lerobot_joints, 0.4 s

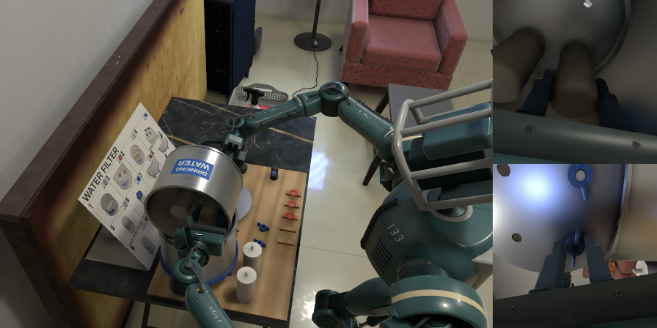R joints 94 48 -107 79 12 61 -30, 533 -109 1013, -1 100 0, 26 0 -97, 24. L joints 78 38 -79 83 -22 46 -78, 532 0 1010, 0 -99 -12, -100 -1 1, 46. Torso joints 295. Base. Camera 333 682 1836, 12 -72 -69, -98 -20 3
{"right_j1.pos": 93.8, "right_j2.pos": 48.0, "right_j3.pos": -106.6, "right_j4.pos": 79.1, "right_j5.pos": 12.5, "right_j6.pos": 61.1, "right_j7.pos": -30.0, "right_grip.pos": 22, "left_j1.pos": 78.3, "left_j2.pos": 37.5, "left_j3.pos": -78.6, "left_j4.pos": 83.3, "left_j5.pos": -22.1, "left_j6.pos": 46.2, "left_j7.pos": -78.4, "left_grip.pos": 42, "t1.pos": 295.1, "forward.pos": 0.0, "left.pos": 0.0, "turn_left.pos": 0.0}

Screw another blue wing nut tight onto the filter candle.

{"right_j1.pos": 93.6, "right_j2.pos": 47.8, "right_j3.pos": -106.6, "right_j4.pos": 78.9, "right_j5.pos": 12.9, "right_j6.pos": 61.4, "right_j7.pos": -29.1, "right_grip.pos": 38, "left_j1.pos": 78.2, "left_j2.pos": 37.5, "left_j3.pos": -78.4, "left_j4.pos": 83.3, "left_j5.pos": -22.0, "left_j6.pos": 46.1, "left_j7.pos": -78.4, "left_grip.pos": 33, "t1.pos": 294.8, "forward.pos": 0.1, "left.pos": -0.1, "turn_left.pos": 0.0}
